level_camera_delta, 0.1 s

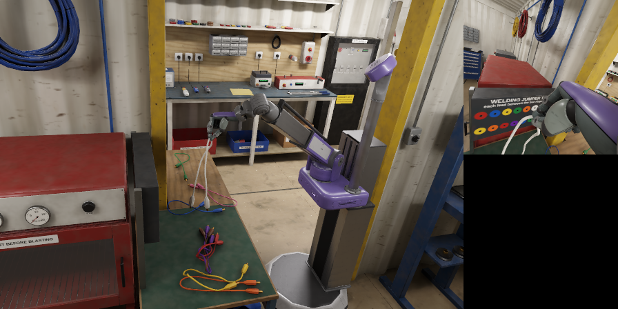R -42 556 1254, -40 88 -25, -86 -27 43, 0, tips 15 39 124, 23 47 119, 7 50 124, -8 29 64, -17 31 57. Base. Camera 1157, 3 45 89, 100 -8 0

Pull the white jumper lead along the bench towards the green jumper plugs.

R500500500500500500500t505539476i495487493m496480487r500500499l501500501
